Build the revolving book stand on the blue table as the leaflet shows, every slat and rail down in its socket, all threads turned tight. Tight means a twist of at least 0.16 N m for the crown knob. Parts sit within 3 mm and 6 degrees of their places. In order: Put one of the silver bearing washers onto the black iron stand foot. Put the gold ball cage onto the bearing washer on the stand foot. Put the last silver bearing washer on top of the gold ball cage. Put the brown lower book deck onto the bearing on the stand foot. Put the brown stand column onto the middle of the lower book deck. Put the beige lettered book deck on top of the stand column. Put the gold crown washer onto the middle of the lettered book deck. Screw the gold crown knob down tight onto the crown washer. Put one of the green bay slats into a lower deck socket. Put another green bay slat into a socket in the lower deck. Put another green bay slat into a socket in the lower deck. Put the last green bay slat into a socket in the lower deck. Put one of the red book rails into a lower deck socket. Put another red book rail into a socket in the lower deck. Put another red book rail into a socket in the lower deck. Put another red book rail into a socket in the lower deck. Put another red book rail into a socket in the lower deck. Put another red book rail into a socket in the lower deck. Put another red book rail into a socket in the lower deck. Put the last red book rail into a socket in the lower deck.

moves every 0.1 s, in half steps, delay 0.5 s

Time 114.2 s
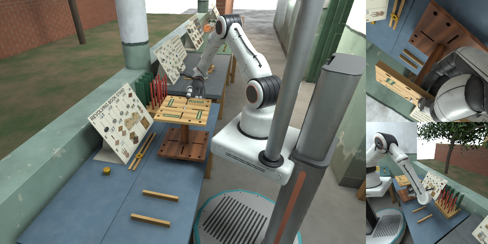C533 R508636519481464409491593465009t522563675i533593677m509593677r486561579l469559572e554550526

R500506497
R499506498
hold
R502500499500500500500
hold
hold
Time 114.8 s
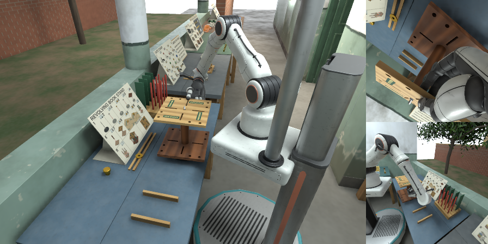C533 R508638519482464409491593465009t522563675i533593677m509593677r486561579l469559572e554552527

R502500499500500500500t501520491i500492498m500491497
Rt500507497i500497499m500497499
R502498499t500499500i500501500m500501500
Rt500499500
Rt500499500i500502500m500502500
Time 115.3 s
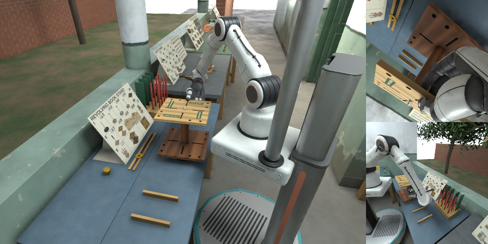C533 R508639519482464408491593465008t522564674i533593677m509593677r486561579l469559572e553552527

Rt500499499i500503500m500503500
Rt500492500i500507500m500506500r500499502l500499502
Rt499476501i500512501m500511501
Rt499470501m500508501r500497509l501497507
Ri501505501m500503501r500498506l501498505
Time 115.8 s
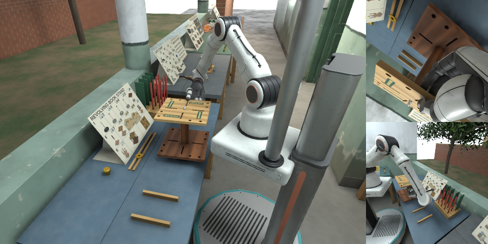C533 R507639519482464408491593465012t522561675i533594677m509594677r486561579l469559572e553552527

Rt500493500i501499500m500498500r500496506
Rt500502501i501497500m500497500r500498505l501498504
Ri500496500m500496500
Ri500496500l501499503
R502498499i500496500r500501502l500500502
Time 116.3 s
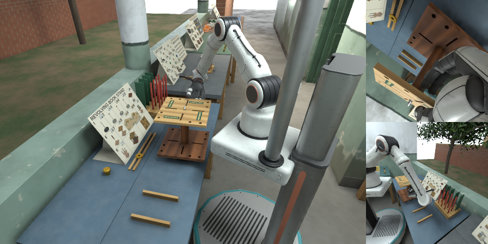C533 R508639519482464408491593465044t521540676i533606678m509604678r486559583l469557575e553552527

R503500503i500496500m500499500r500501502l500501502
R504502515
R511502541
R516502565
R514500566
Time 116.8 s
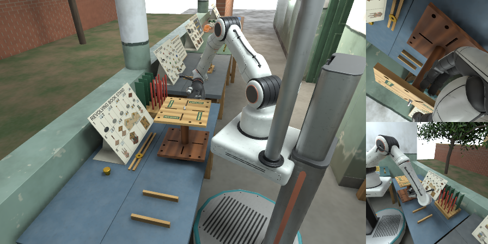C533 R508639519482464408491593465047t521533677i534603678m509600678r486556591l470554582e553552527

R510498549
R508498525
hold
R500498497
hold
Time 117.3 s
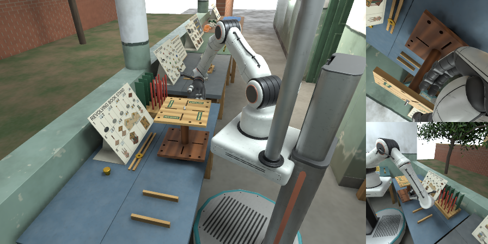C533 R509640528482464408491593465045t521533677i534599678m509599678r486557593l470555584e555557530

hold
Rt500495501i499508502m499494497
Rt500480502i496523503m498476481
Rt500465501i495538501m499467457
Rt501462499i492535498m500473444
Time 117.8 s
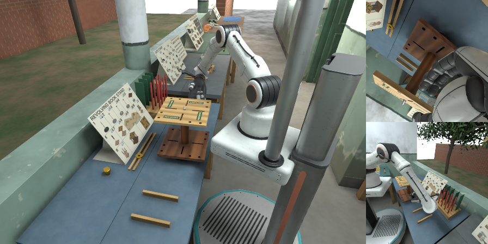C533 R511640535482464408491593465045t521533677i534599678m509599678r486557593l470555584e556561533

Rt501473497i492523496m502488451
Rt500483496i493512496m501496477
Rt500492498m501497490
Rm500499495
Rt500499500
hold
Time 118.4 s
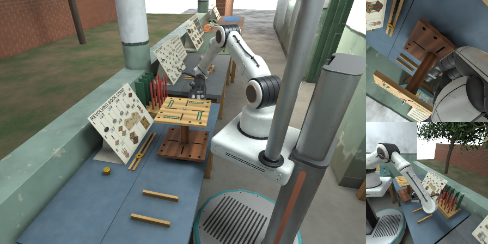C533 R511640535482464408491593465079t521501679i528636680m508565635r486557593l470555584e556562533

R496498498503500500500t500503501i500498501
R480498498510494497500t500508501i500493500
R462498498516488491500t500511501i500489500
R445498497522484489500t500512501i500489500
R436496496525484487500t500512500i500489500
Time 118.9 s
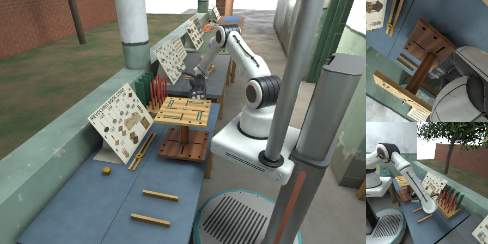C533 R511640535482464408491593465098t522484675i521644678m509562606r486557593l470555584e556562533

R432496494527484485500t500512500i500488500
R432498494528486487500t500511500i500489500
R433500492530488485500t500511500i500489500
R436502489531488484500t500511500i500488494l500500501
R436504483531490484500t500510500i500488489
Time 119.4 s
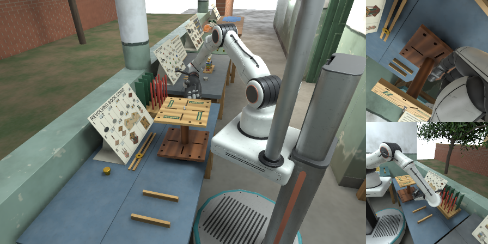C533 R503640535488475404499597475080t522496677i522633678m509562606r486557593l470555584e550560530

R438506479530492485500t500509496i501489481
R442510475531494487500t500509490i501493487
R444514471532494486500t501510482i501497491
R447516469534496487500i501498496
R446518464535498489500t500504489
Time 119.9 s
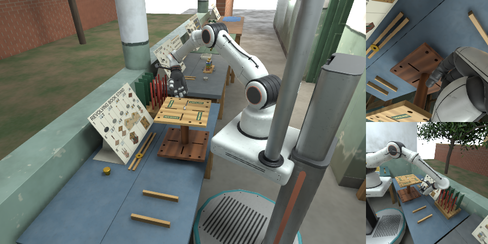C533 R485642533501502400515599502053t522514677i522614677m509562606r486557593l470555584e537558522

R452522462533500490500t499502498i500499500
R457524458535500492500t500506499i501495498m500500497r500501498l501501498
R461526454536500493500t501502499i500499500m500500499r500500501l501500500
R464528452536500496500t501503499i501497499m500500498r500500499l501500499
R467530449534500497500t501499498i500503501m500500501r500500501l500500501
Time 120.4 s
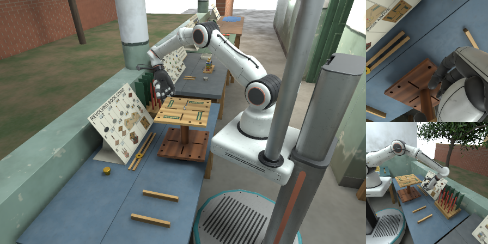C533 R469648527510530405527591532031t523529660i523601657m509562606r486557593l469555585e527555511

R472532448536500499500t500499498m500500501
R476532447537500500500
R480532446537500503500i499501500
R482534445536500506500
R483536443536500506500
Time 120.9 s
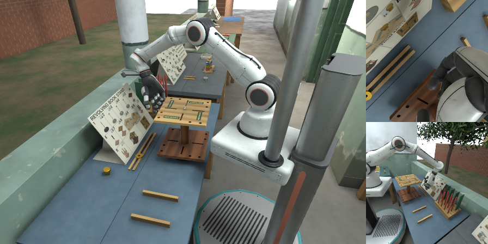C533 R457657516514558420534574559025t523534657i524598656m509562604r486557593l470555584e520549497

R488536445535498507500
R489536444533496508500
R491536442535496510500
R490538445535494510500
R492540447533492511500
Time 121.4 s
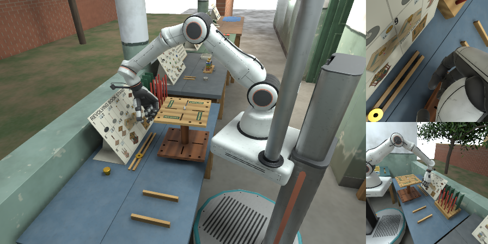C533 R450668503514581443533550580027t523533655i523600656m509562605r486557593l470556585e517542481

R492542447532490513500
R493542448532490513500
R494544453529490512500
R495540470518494509500
R500532487508496504500
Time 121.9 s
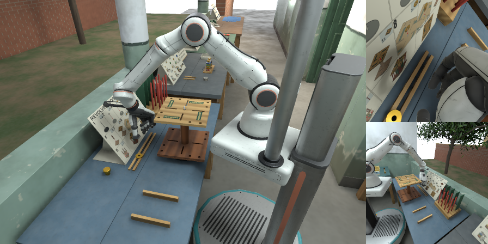C533 R446679489509596473527524593027t523533655i523601656m509562605r486557593l470556585e514541465

R503516497
hold
hold
hold
R501498502
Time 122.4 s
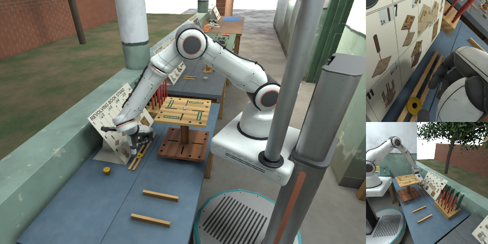C533 R443691478500600499517501599027t523533655i523601656m509562605r486557593l470556585e509548451

hold
R503498503
hold
hold
R503496500
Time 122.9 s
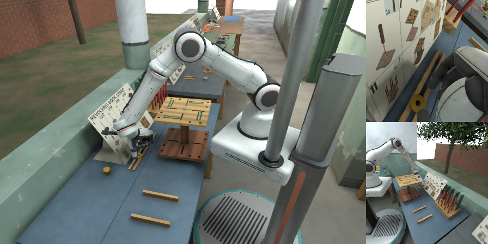C533 R443694478500600500516500599027t523533655i523601656m509562605r486557593l470556585e508549450

hold
hold
R497510500
R494520500
R494526500500502500500
R497522500
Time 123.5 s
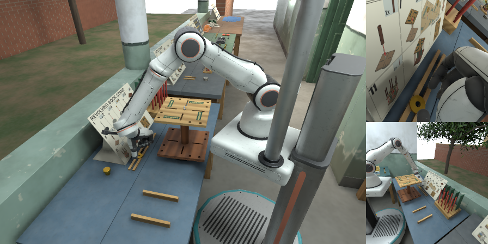C533 R443693478500600500516500599027t523533655i523601656m509562605r486557593l470556585e508549450

R500518500
R501512502
hold
R503500500
hold
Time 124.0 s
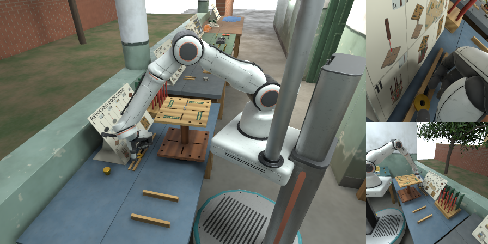C533 R442697478500600500517500599027t523533655i523601656m509562605r486557593l470556585e506553450

hold
hold
hold
R503500500t501507500i501495500
hold
R503500500i501495500
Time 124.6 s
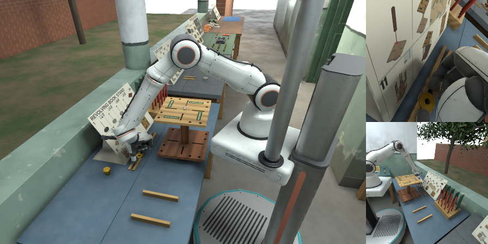C533 R441701478500600500517500599027t523533655i523601656m509562605r486557593l470556585e505555450

Ri500495500
Rt500501500i500495500
Rt500501500i500495500
Rt500502500i500495500
Rt500499499i500499499
Rt500502498i500497498m500500497r500500497l500500497
Rt500503498i501497498m500500495r500500496l501501496
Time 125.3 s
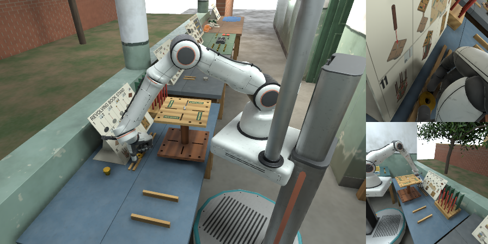C533 R442701478500600500517500599017t524540655i524594656m509562605r486557593l470556585e505555450

Rt501505499i501495499r500500496
Rm500500495r500500496l501501496
Rm500500496r499500496
Rm500500496r499500496l501501497
Rm500500496r500501496l500501497
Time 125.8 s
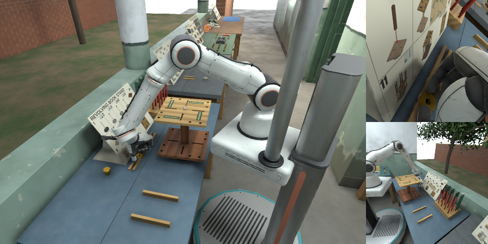C533 R442701478500600500517500599016t524540654i525591656m509562603r486557592l470556583e505555450

Rm500500496r500501496l500501497
Rm500500496r500501496l500501497
Rm500501496r500501497l500501497
hold
Rm500502498r499502498l500501498
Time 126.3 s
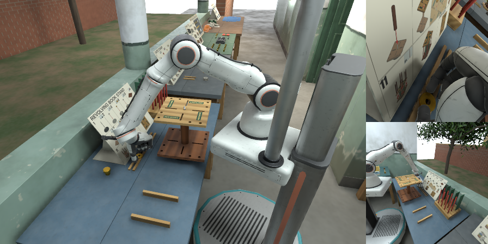C533 R442701478500600500517500599015t525540655i525591657m509562596r486557586l470557578e505555450

hold
hold
R503490500
R503478500
R504464502500504500500
R504452505500508497500
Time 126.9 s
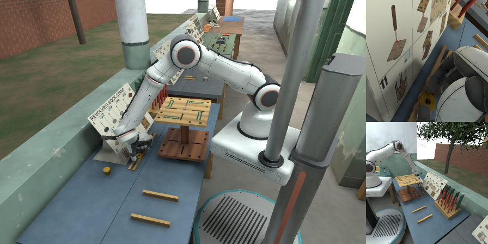C533 R442701478500600500517500599016t525540655i525591657m509563590r486560580l469559573e505555450

R505436509500514494500
R506422513501518492500
R508402519501524489500
R512386524501530489500
R516374525501534489500
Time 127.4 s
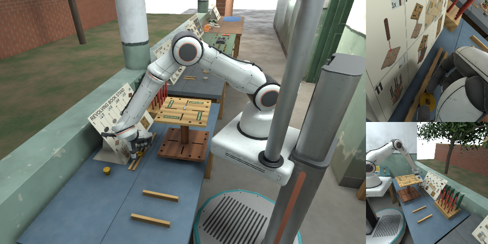C533 R442696478500600500519500598016t525540655i525591657m509564589r485560580l469560572e506553450

R525372523500536487500
R538376520500542487500
R554380517498546488500
R576392512498548491500
R595406507498552494500
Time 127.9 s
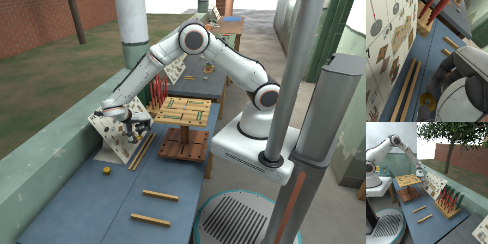C533 R444670483508600500539497592016t525540655i525591657m509564589r485560580l469560572e512544453

R609422499500554497500
R620432496503554500500
R628448491507552505500
R631464491510550505500
R627488489512546505500
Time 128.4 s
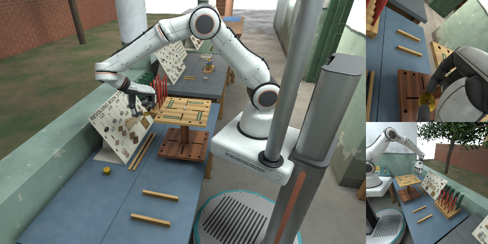C533 R459638487514599493573495568016t525540655i525591657m509564589r485560580l469560572e521533459

R610510488512538505500
R576522491508526501500
R539522496504512499500
R513514500
R506504500500502497500
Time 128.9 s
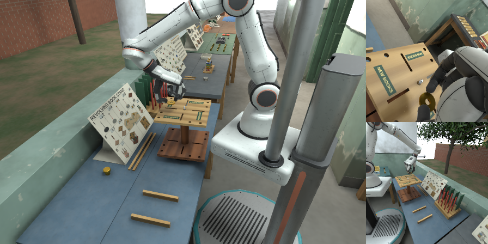C533 R491624485503600494597499526016t525540655i525591657m509564589r485560580l469560572e547516461

hold
R501500502499500498500
hold
hold
R502500512
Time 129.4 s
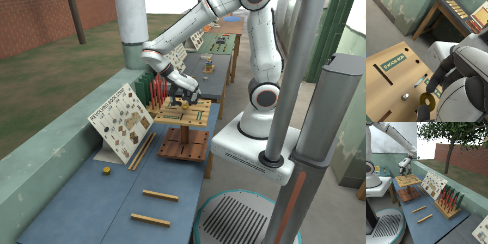C533 R504629483499600500599501510016t525540655i525591657m509564589r485560580l469560572e560512460

R501502526
R497504534
R497506537
R497510531t499504499i501495498r500501499
R498514525
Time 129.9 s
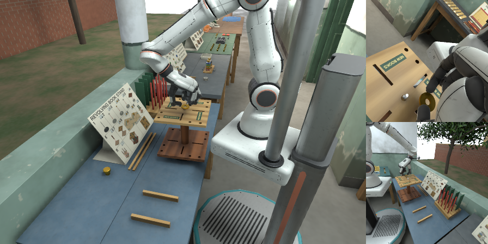C533 R504629483500600500599500510016t525540655i525591657m509564589r485560580l469560572e559512460

R500516513
R501516504
R503516500
R503518500
R503514500
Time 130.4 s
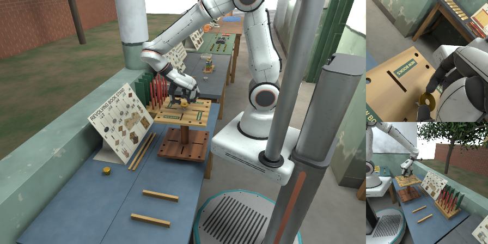C533 R503631492500600499600500510016t524540655i525590657m509564589r486560579l469560572e556513463

R503510500
hold
hold
hold
Rt500502499i500498499
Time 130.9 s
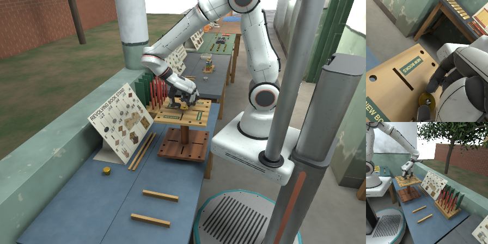C533 R503637493501600500600499510016t524540655i525590657m509564589r486561579l469560572e553514464

Rt501500500i500499500
Rt500499500i500501500
Rt500498500i500502500
Rt499497500i499505500m500500502r500499501l500499501
Rt499495500i499507500m500499507r500500505l501498505
Rm500499508r500498505l500498504
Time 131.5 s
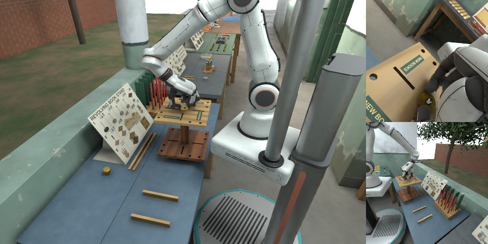C533 R503637493500600500599500510016t524540655i525590657m509564589r486561579l469560572e553514464

Rt500498500m500500509r500497509l501498508
Rm500500508r500499506l500500505
Rm500499507r500500505l500501504
Rr500500503l501500502
Rr500500503l501500502
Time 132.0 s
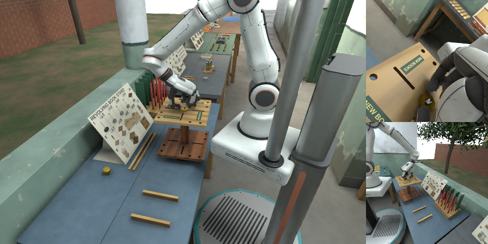C533 R503637493500600500599500510021t524537655i524595657m509563592r486560581l469559574e553514464

Rm500500501r500500503
Rr500499502l500499501
R501492502l500499501
R503482500
R503472500l501499501
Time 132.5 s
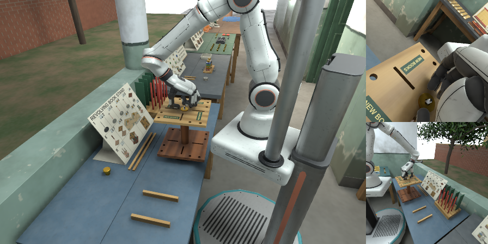C533 R503637493500600500599500510024t524535655i524598657m509562604r486558590l469558581e553514464

R503464497
R502458493
R504456486
R504466486
R502484493
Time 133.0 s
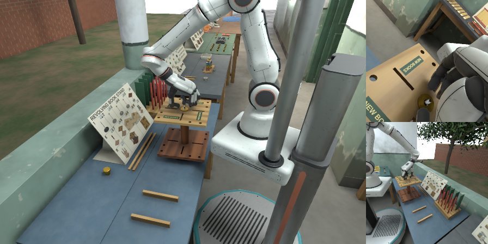C533 R503636493500600500599500510024t524535655i524598657m509562605r486557593l469556584e554514464

hold
R501500502
hold
Rt500499501i499502502
Rt500492511i497512513
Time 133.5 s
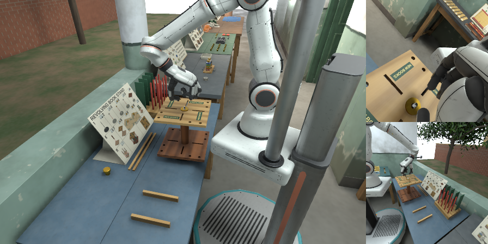C533 R504625490500600500599500510024t524535655i524598657m509562605r486557594l470555584e559512462

Rt500476520i497531520
Rt502459519i499541516
Rt500463510i501534506
Rt497474500i501515500
Ri501506499
Ri500503499
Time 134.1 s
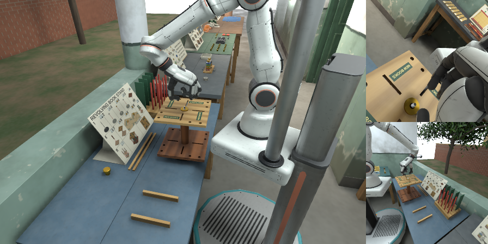C533 R503625490500600500599500510028t524532658i523602662m509562605r486557594l470555584e559512462

hold
hold
hold
hold
hold
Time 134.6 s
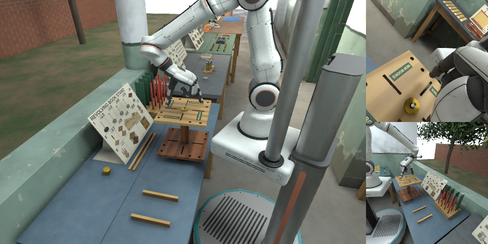C533 R503625490500600500599500510097t522486676i522646677m509562605r486557594l470555584e559512462

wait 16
R484496490500490497500t500508501i500490502
R465494480502480493500t500514501i500485502
R451494470504474492500t500516501i500483501
R446494467504470492500t500513500i500487500
R445494466502470493500t500513500i500488500
R445494466502470493500t500515500i500487500
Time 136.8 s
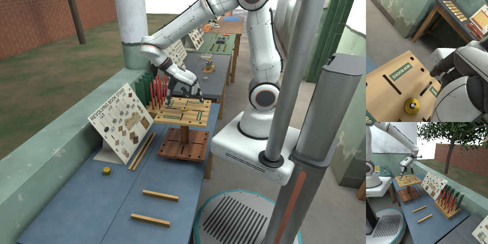C533 R503625490501600500599499511099t521485675i522649676m509562605r486557594l470555584e559512462

R445494466502470493500t500514500i500487500
R446496464503472495500t500512500i500488500
R448500466503472497500t500510500i500488500
R448502466503472497500t500509500i500488500
R449506467502476499500t500509500i500495500
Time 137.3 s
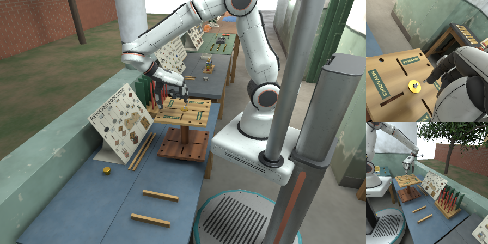C533 R489623482508600503593491536064t521507676i522624678m509562605r486557594l470555584e548516459

R448510466502478499500t500508500i500495500
R449514467502478499500t500501500m500500499
R450518466500478500500t500503499i500492499m500500496r500501497l500501497
R452524468501480502500t500499500i499500500m500500501r500501500l500500501
R454526468501484502500t500504500i500498500m500500501r500501500l501500500
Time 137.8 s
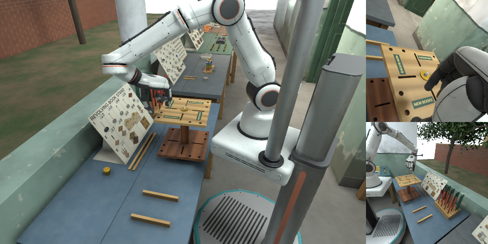C533 R474623473513599509579484559037t521525676i522604678m509562605r486557594l470555584e537521453

R456528469500484503500t500500501i499502501m500500503r500500502l500499502
R456530469500484503500t500501500i500498500
R459532470498484501500i500501500
R458534472498486501500
R458536475498484504500l501500500
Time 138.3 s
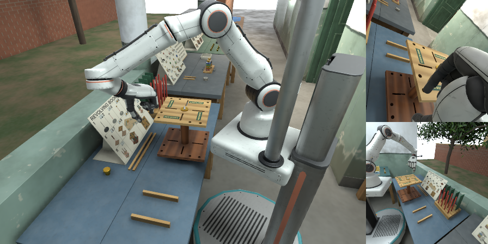C533 R459628463513598514566481573029t521531676i522600678m509562604r486557592l470556584e527529446

R457540476498482504500
R458540481498480504500
R459540482497480503500
R459542485497478503500
R458544488498476504500
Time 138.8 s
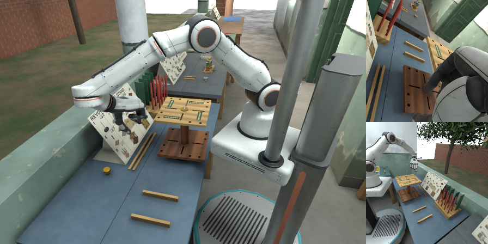C533 R446638455512598515554481582029t521532676i522601678m509562606r486557594l469555585e518539440

R459546492497476505500
R462546495494476505500
R462546498493474504500
R463546500493474504500
R463548503491474505500
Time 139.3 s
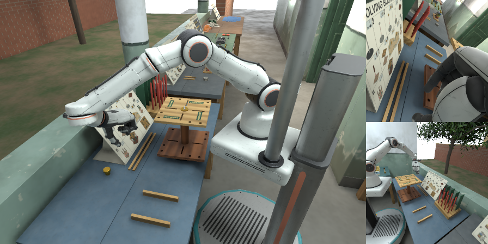C533 R434650450508598516538482591029t521532676i522602678m509562606r486557594l470555585e511549435

R463548505488474505500
R464548507488476505500
R467550507487476503500
R468552506487478503500
R471550506488482502500
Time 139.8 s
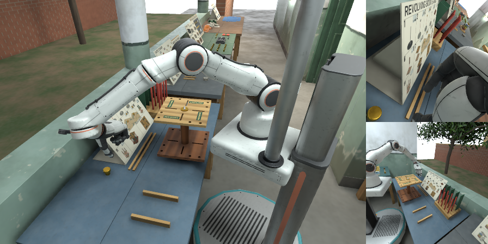C533 R422663448504599513516487598029t521532676i522602678m509562606r486557594l470555585e508555434

R481542506491488502500
R493530504
R501514502
hold
hold
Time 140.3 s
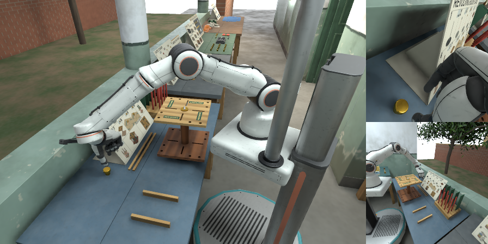C533 R412678449501600503494497600029t521532676i522602678m509562606r486557594l470555585e505560436

hold
R497514500
R492532499
R492542499
R494538500
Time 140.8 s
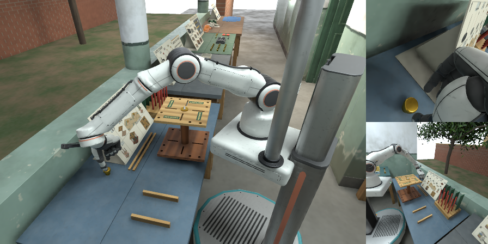C533 R410684449500600500490500600029t521532676i522602678m509562606r486557594l470555585e503563437

R500528500
R503518500500500503500
hold
R503500500
hold
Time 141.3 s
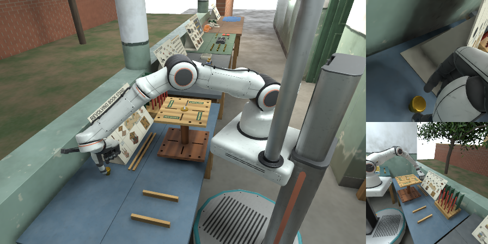C533 R408691449501600500490500600029t521532676i522602678m509562606r486557594l470555585e501569437

hold
Rt500504500i499495500
hold
R502498499t500504500i500495500
Rt500503501i500494500
Rt500503501i500494500
